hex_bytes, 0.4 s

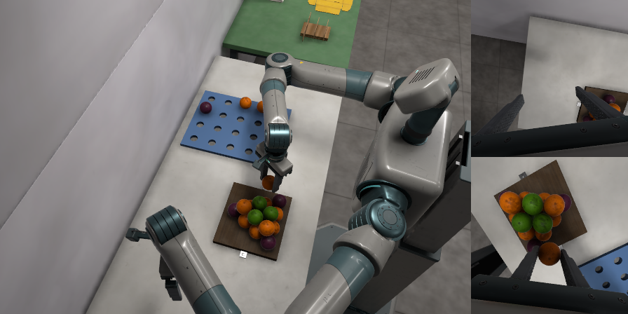R 144 1154 723, -1 100 0, -61 -1 79, 53. L -127 1006 357, 0 100 0, -2 0 100, 128. Camera 2079, 2 81 58, 100 -2 0

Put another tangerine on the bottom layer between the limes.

87D69286780C7F578C9998027FC802800800800000
